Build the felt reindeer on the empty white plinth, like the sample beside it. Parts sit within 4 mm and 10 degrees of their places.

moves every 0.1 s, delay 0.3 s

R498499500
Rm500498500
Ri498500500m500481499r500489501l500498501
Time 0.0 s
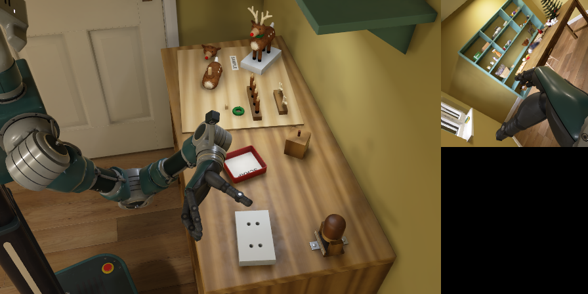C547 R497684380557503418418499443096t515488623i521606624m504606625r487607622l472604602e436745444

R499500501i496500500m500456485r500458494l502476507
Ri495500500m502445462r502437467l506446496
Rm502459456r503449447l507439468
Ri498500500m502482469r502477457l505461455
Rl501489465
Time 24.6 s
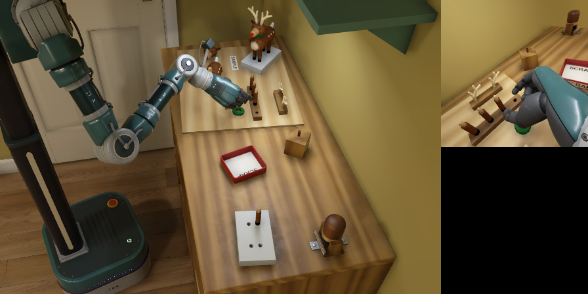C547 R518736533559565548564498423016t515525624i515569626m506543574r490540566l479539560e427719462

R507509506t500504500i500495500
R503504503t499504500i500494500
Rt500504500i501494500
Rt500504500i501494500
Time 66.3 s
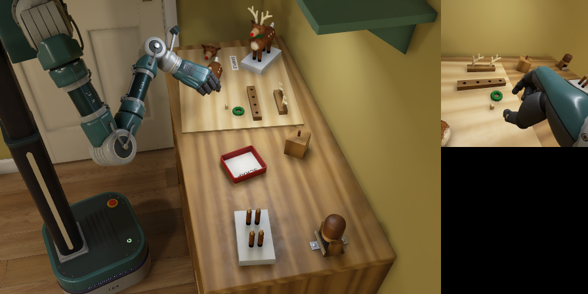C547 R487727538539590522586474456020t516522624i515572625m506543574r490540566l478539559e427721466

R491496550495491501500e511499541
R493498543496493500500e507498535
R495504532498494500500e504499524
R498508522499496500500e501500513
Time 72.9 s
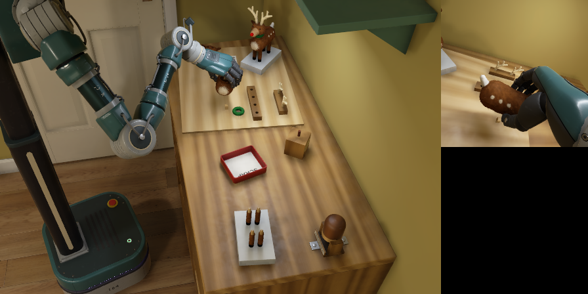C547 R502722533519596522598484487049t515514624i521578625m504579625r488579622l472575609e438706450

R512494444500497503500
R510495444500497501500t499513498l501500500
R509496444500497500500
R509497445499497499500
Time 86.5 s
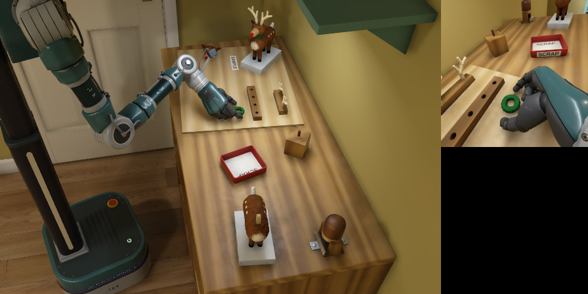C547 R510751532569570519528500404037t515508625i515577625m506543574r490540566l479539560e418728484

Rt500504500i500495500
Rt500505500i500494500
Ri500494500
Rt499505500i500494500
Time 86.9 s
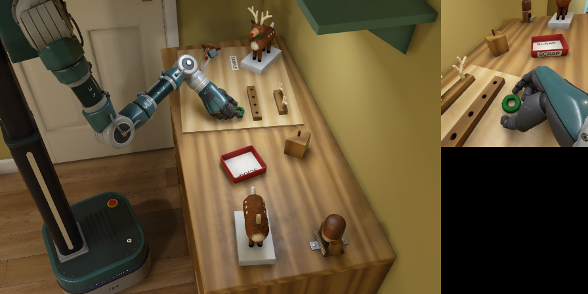C547 R510751532569570519528500404031t516511625i515572626m506543574r490540566l479539560e418728484

Rt499505500i500493500
Rt499506500i500493500
Rt500503499i500495498
Rt500507499i501491497m500500498r500500498l500500498
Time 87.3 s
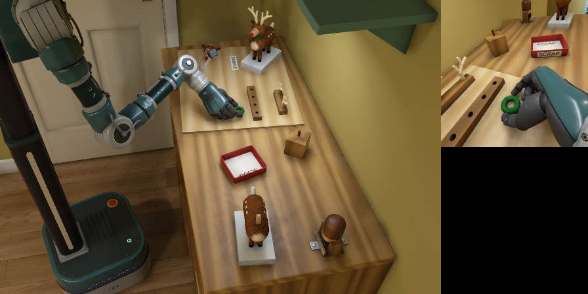C547 R510751532569570519528499404025t516515625i515568626m506543574r490540566l479539560e418727484

Rt500510498i501489496m500500497r500500497
Rm500500497r500500497l501500497
R499500501i501490498m500500497r500500497
R499495499m500500497r500500497l501501497
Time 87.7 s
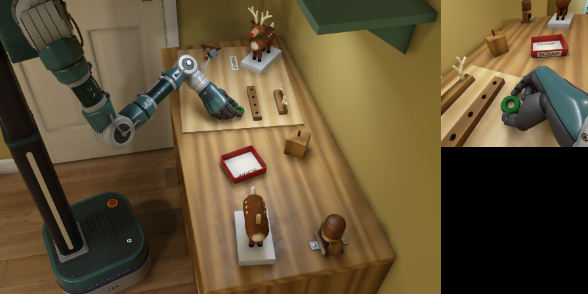C547 R510751532569570519528499404023t516516624i515566626m506543572r490540564l479539558e418728484

R499485496
R500478484499502499500t501508499i501491498m500500497r500500497l500500498
R500478468499503499500t501505500i501494499m500500497r500501497l500500498
R501482454500503500500m500501498r500501499l500501499e498496467
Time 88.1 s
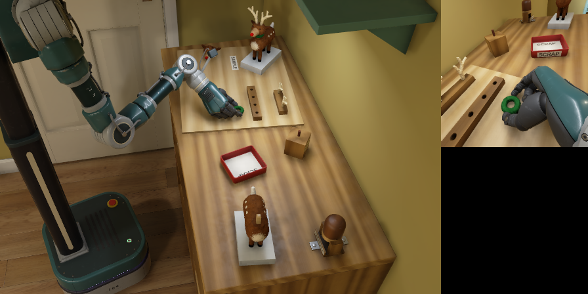C547 R510749532569570520528500404023t515517624i515566626m506543569r490540561l479540555e418727483

R502484447500503500500r500502500e497494461
R502485446500504500500m500500501l500500501e496493462
R502485447499505499500e495492465
R502484447499505499500e495491467
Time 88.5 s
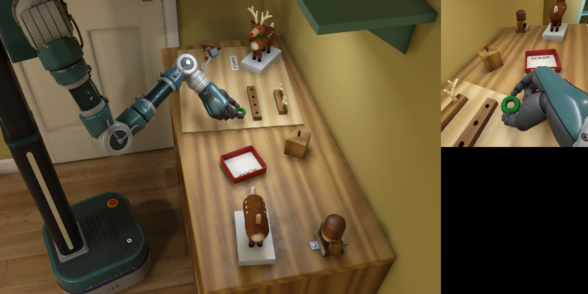C547 R511742515570570517524499403024t515516625i515566626m506544566r490541559l479541553e417726472

R502483447499505499500m500500501r499500501e495490468
R502482448500505500500e495488469
R502481448500506500500e495487471
R502481448499506500500e495487473
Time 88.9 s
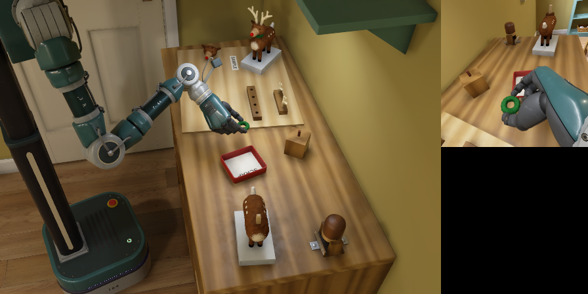C547 R513736493571570512518498402024t515516625i515566626m506544567r490542560l479540554e415723458

R502480448499506500500e495487474
R502480448500506500500e495486475
R501479448500506499500e494486476
R501480448500506499500e494486478
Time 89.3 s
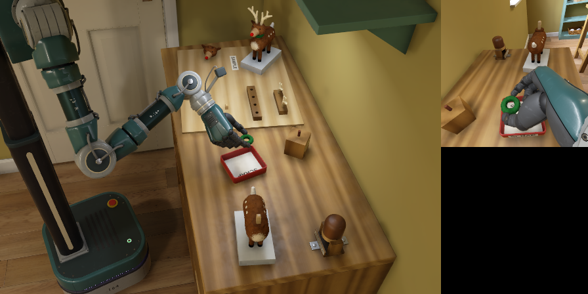C547 R514728472571570506510498401024t515516625i515566626m506544568r490542560l478540554e413717447

R501480448500506500500e494486480
R501481448500506500500e494486482
R500482448500506500500e494487483
R500483447501506500500e494488484
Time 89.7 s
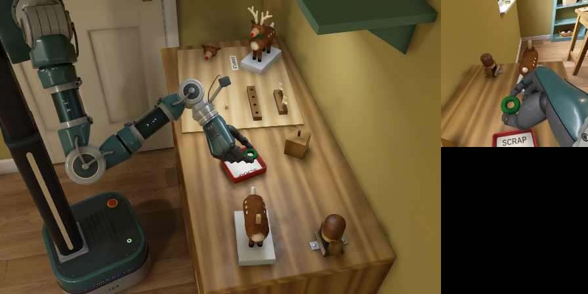C547 R516720450572570501502499400024t515516625i515566626m506544568r490542560l478540554e410712438

R500484446501505500500e495489486
R500486447500505499500e495490488
R499488447500505499500e496490489
R499491451500504500500e497491491
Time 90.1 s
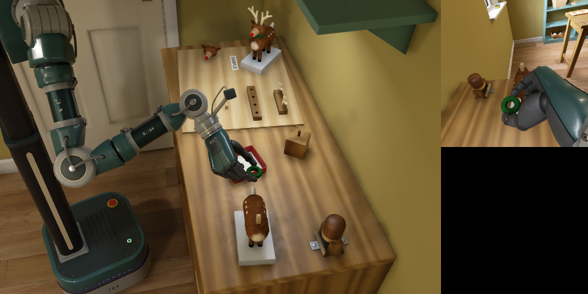C547 R517714429571570496495500400024t515516625i515566626m506544568r490542560l478540554e408707431

R499495457500503500500e498492493
R499500467500503500500e498495495
R499506477
R499507488
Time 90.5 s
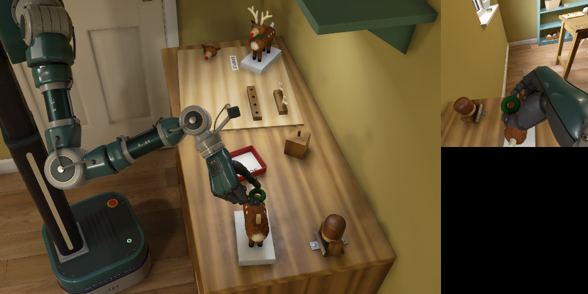C547 R517710408571570493490501401024t515516625i515566626m506544568r490542560l478540554e406703427

R499504496500501499500
hold
hold
R499499501499500500500
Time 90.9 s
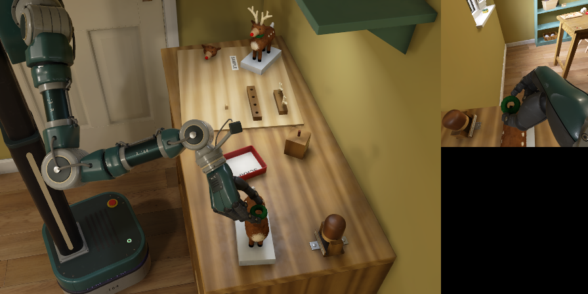C547 R517713402571570492487501401024t515516625i515566626m506544568r490542560l478540554e405703427

hold
hold
hold
R500500501501500502500
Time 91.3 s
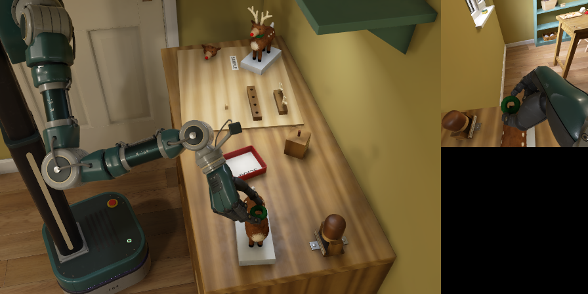C547 R517713402572569491487500401024t515516625i515566626m506544568r490542560l478540554e405703427

R501501501501500503500
R501503501
R499506501
R499506501
R499506501
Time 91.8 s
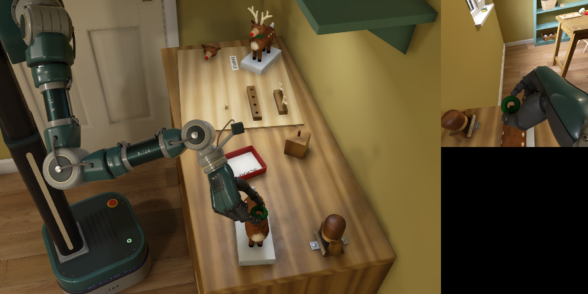C547 R518713402570571491487501401024t515516625i515566626m506544568r490542560l478540554e407703427

R499505501
R498505501
R499505501500499500500
R499506500
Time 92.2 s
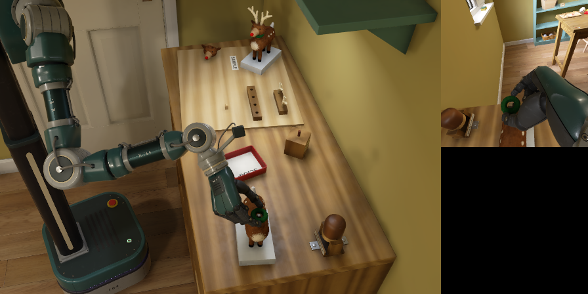C547 R518716402570571491487501401024t515516625i515566626m506544568r490542560l478540554e406704428

R499506500
R498505501e500499499
R499505501e500499499
R499505501e500499500
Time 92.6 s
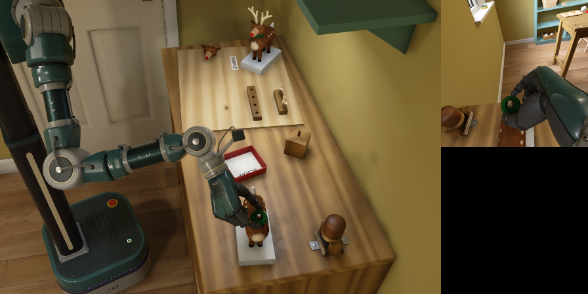C547 R518719402570571492488501401024t515516625i515566626m506544568r490542560l478540554e406704428

R499506500
R499505501
R499505501
hold
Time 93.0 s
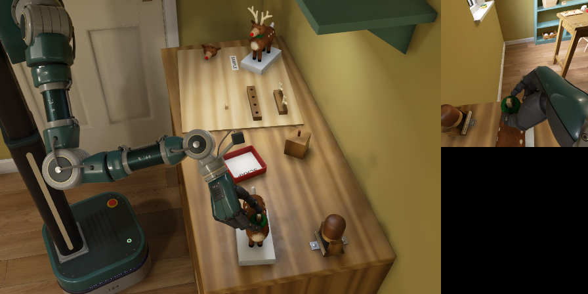C547 R518721402570571492488501401024t516516625i515566626m506544568r490542560l478540554e405704428

Rt500508499i500493498
R499501501t500509499m500500499r500500499
Ri501492498m500501498r500500498l500501499
Rt500511499i501491498r500501497l500501498
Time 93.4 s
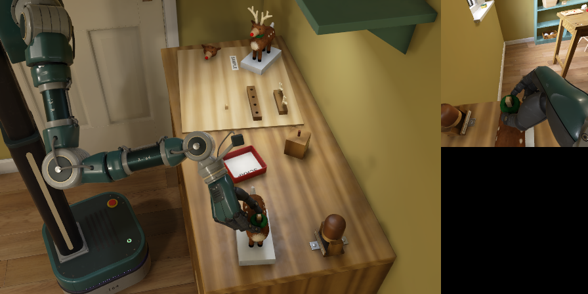C547 R518722402570571492488501401024t517516625i515566626m506544568r490542560l478540554e405705428

Rt500507499i501493498m500500499r500500499
R499500501t500502500i500498500m500499501r500500501l500499501
Rt500499500i500501500l500500501
Rt500499500i500502500l500500501
Rt500498500i500502500l501500501
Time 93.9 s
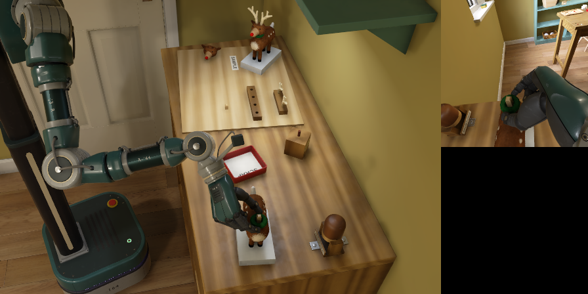C547 R518722402570571492488501401024t517516625i515566626m506544566r490542558l478541553e405705429

Rt500497500i500502500
Rt500494500i500507500m500500502r500499502
Rt499490500i500515500r500500502l500499503
Rt498493500i500514500m500500505r500500503l501498503
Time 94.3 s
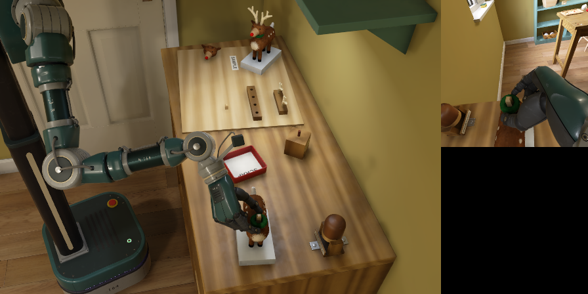C547 R518722402570571492488501401027t517514625i515568626m506543567r490542559l478541554e405705429

Rt498497500m500500505r500500502
Rt499502499i500503499r500500502l500500502
R497497501t500498500i500506500m500500502r500500502l500500502
R490488502t500496500i500508500m500500501
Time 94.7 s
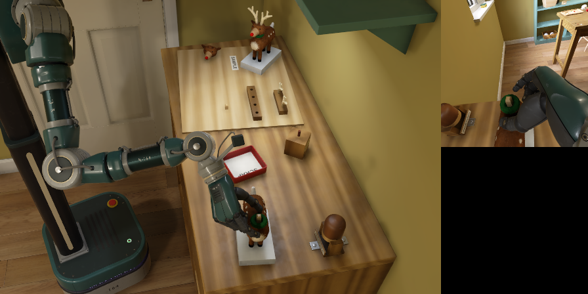C547 R518722402570571492488501401042t516505625i515583626m506543571r490542562l479539557e405705429

R483479506i500506500m500500501
R481476521500498501500r500499501e490498496
R484480538500496502500e493499497
R489487550499494502500r500499501e498501500
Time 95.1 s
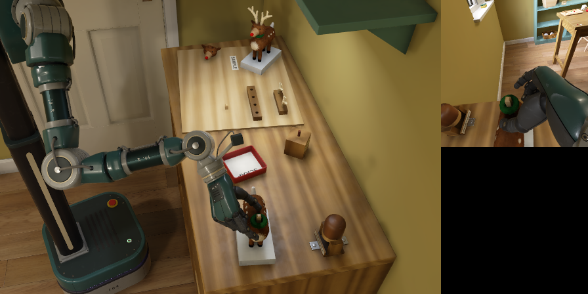C547 R516719402570571492488501401048t515503625i515590626m506543574r490542565l478539559e403705428

R492493555500493502500e503503503
R495496556500493503500e507503504
R496497557500492503500e510503505
R496498557500492503500e513502505
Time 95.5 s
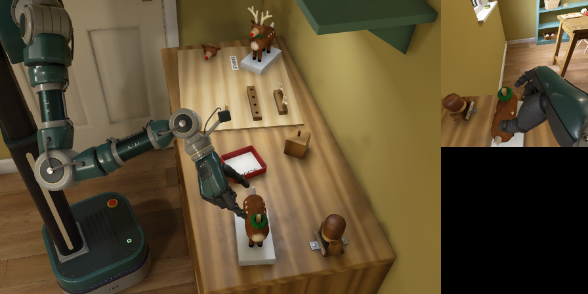C547 R510713417568573496494500400050t515502625i515591626m506543574r490540566l479539559e401705428

R496499557500491503500e514502505
R496499556500491503500e517502506
R497500556500490503500e518503508
R497501556500490503500e520504510
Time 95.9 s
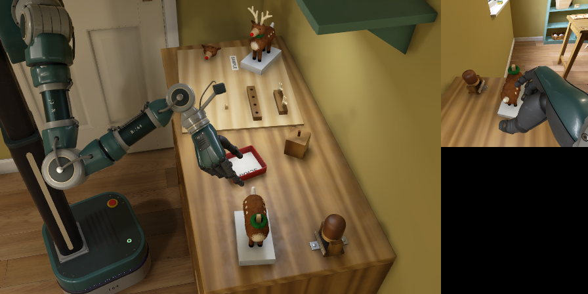C547 R507712440565576503504500400050t515502625i515591626m506543574r490540566l479539559e406706430

R496502557500489503500e521505512
R496502557499489503500e522505515
R495502556499488504500e522506518
R495502556499488504500e522507521
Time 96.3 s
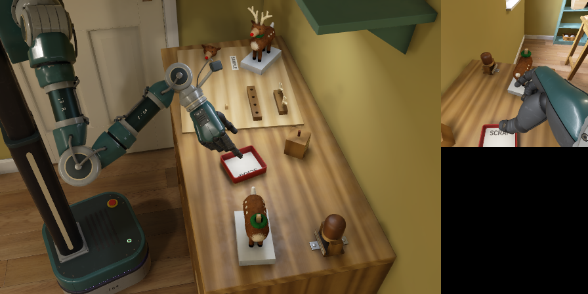C547 R506712463561578510517499402050t515502625i515591626m506543574r490540566l479539559e414708434

R495504556499488504500e522508523
R495504556499488503500e521508525
R495504556498488504500e520508528
R494505555498487504500e518508530
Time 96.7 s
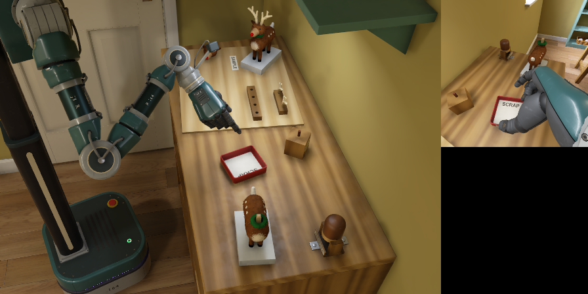C547 R504714485555582518533499406050t515502625i515591626m506543574r490540566l479539559e424710443

R493505556498487503500e517507531
R492506555497487503500
R493505555497487503500
R493506556497487504500
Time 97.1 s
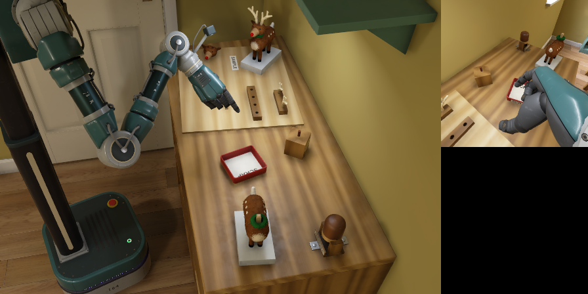C547 R502716508547585524548498413050t515502625i515591626m506543574r490540566l479539559e432714456

R492506556496487503500e514502535
R491506556496487503500e513500534
R491507555496487502500e511500535
R491507555496487502500e508500536
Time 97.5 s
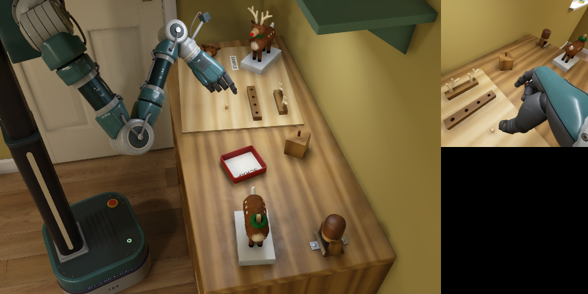C547 R499719530538588527563497422050t515502625i515591626m506543574r490540566l479539559e438716471

R490508555495487502500e508499537
R490507555495487502500e506497538
R489508555495488502500e505496538
R489508555495488501500e503495538
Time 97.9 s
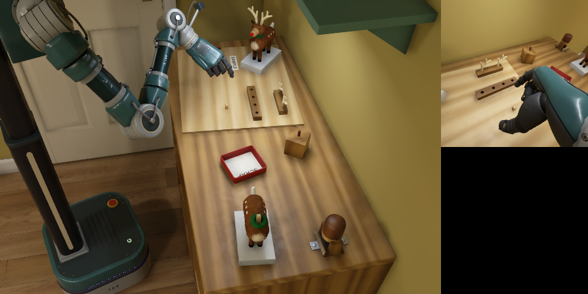C547 R495722553531591528576494435050t515502625i515591626m506543574r490540566l479539559e441716486

R489510555496488501500e502494538
R489510555496489501500e500493538
R488511554496489500500e498491539
R488512554496490500500e496491539
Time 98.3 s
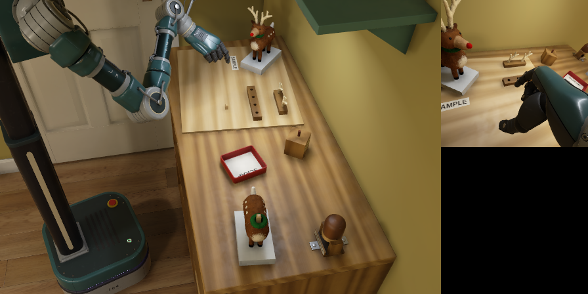C547 R491726575524594525586491450050t515502625i515591626m506543574r490540566l479539559e443714501

R489513552496491500500e495490538
R490513546497492500500e494490534
R491514538498493500500e499487527
R494514527499495500500e504486518
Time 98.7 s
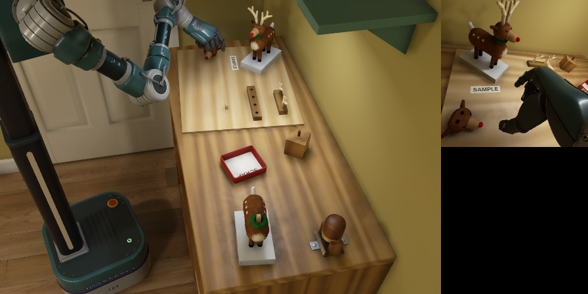C547 R487731596520595522592489463050t515502625i515591626m506543574r490540566l479539559e441710517

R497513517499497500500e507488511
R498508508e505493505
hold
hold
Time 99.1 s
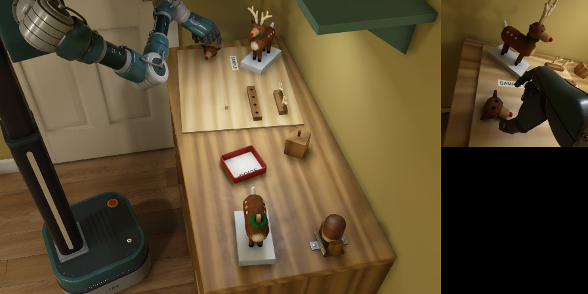C547 R484737610518596521595488471050t515502625i515591626m506543574r490540566l479539559e442705526

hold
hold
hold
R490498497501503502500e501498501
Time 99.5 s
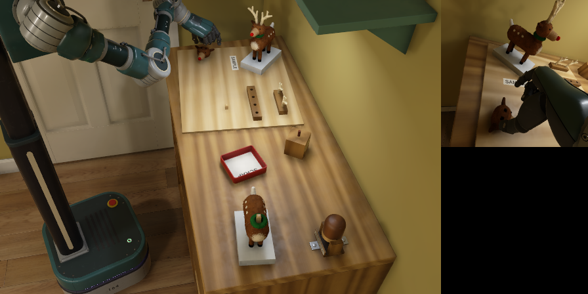C547 R484738612518596521595488472050t515502625i515591626m506543574r490540566l479539559e442704526

R481497495502507504500e502497502
R477496495502510505500e502496504
R478498495502511506500e502495506
R481498495502510505500e503494504
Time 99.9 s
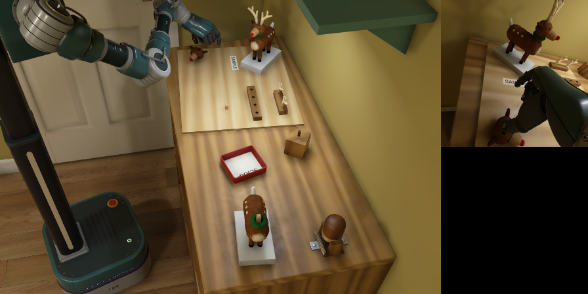C547 R482738611517596521595490469050t515502625i515591626m506543574r490540566l479539559e443704526

R484499494501508504500e505495501
R491499495e504497500
Re502498500
R499499500500500500500
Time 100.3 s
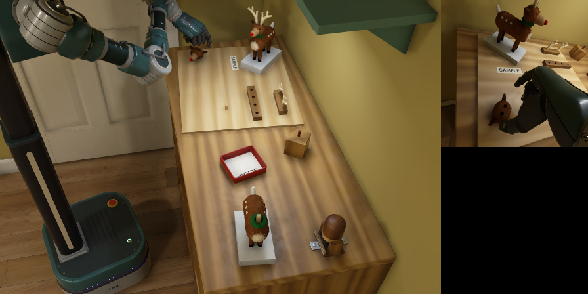C547 R474737609513597522590498456050t515502625i515591626m506543574r490540566l479539559e444702527

hold
R498500500
R499507501t500504500i500496500e502498501
R500519503e505494502
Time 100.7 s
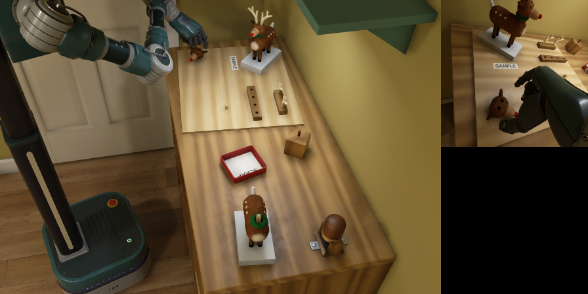C547 R472737608513597522589499454050t515502625i515591626m506543574r490540566l479539559e444702527

R502526505t500504500i500496500e506491504
R502526505t500504500i500496500e505492505
R501520505t500504500i500496500e503493505
R499514503t500504500i500496500e502495505
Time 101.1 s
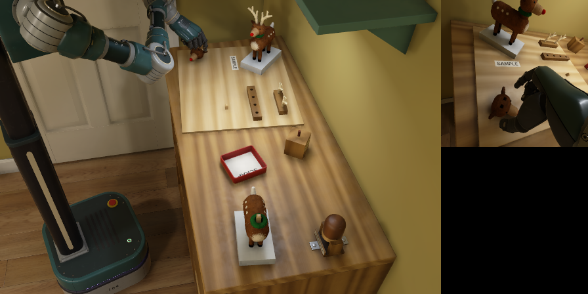C547 R473743609513597521589499454044t515506625i515587626m506543574r490540566l479539559e446700527

R499508502t500504500i500496500e501496503
Rt500504500i500495500
Ri500495500
Rt500503500i500495500
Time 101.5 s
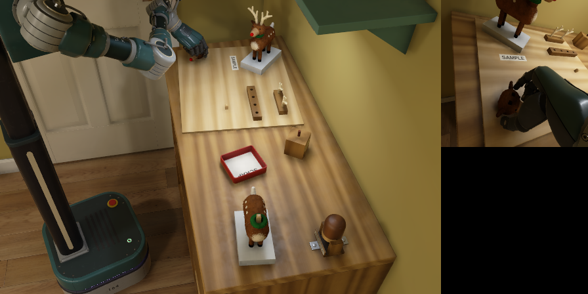C547 R473750610513597522589499454037t515510625i515582626m506543574r490540566l479539559e447698529

Rt500503500i500495500
Rt500504500i500495500
Rt500501500i500498500
Rt500506499i500494499m500500499r500500499l500501499
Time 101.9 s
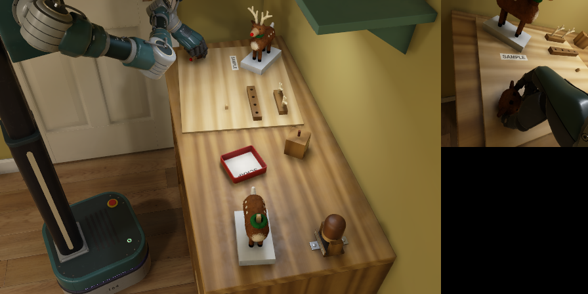C547 R474750610513597522589499454031t515513625i515576626m506543574r490540566l479539559e447698529

Rt501511499i501490498m500500497r500500497l501500497
Rt501512499i501489498l501501497
Rt501513499i502488498m500500497r500500497
Ri501488498m500500497r500500497l501501498
Rm500500497l500500498
